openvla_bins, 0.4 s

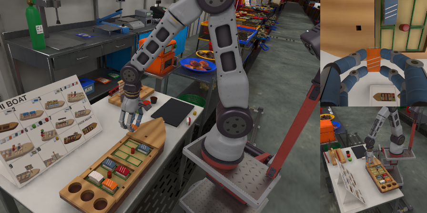R -126 83 919, -9 85 52, -47 43 -77, 21, tips 18 -18 146, 18 19 146, -18 18 146, -18 -19 146. Base. Camera 1507, 10 -85 -52

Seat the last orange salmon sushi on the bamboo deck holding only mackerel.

111 163 72 129 129 130 12 128 128 128 128 128 128 128 128 128 128 128 128 128 128 128
